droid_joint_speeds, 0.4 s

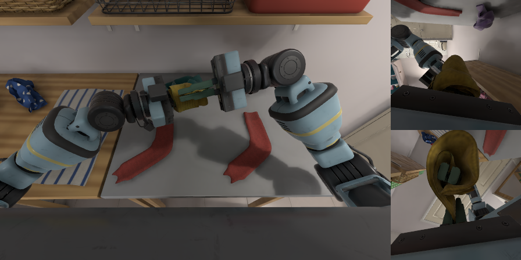R joints 72 23 -35 110 109 -65 -89, 433 23 242, -21 97 -14, -64 -24 -73, 3. L joints 70 40 -51 122 75 -25 153, 483 -2 198, 34 -94 -7, 92 31 24, 3. Torso joints 395. Base. Head 0 56. Camera 190 0 466, 56 0 -83, 0 -100 0

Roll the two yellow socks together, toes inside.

[-0.04, -0.06, 0.08, -0.05, -0.02, -0.10, -0.67, 1.00, 0.08, -0.04, 0.02, -0.06, 0.05, -0.05, 0.00, 1.00, 0.000, 0.000, 0.000, 0.000, 0.00, 0.00]
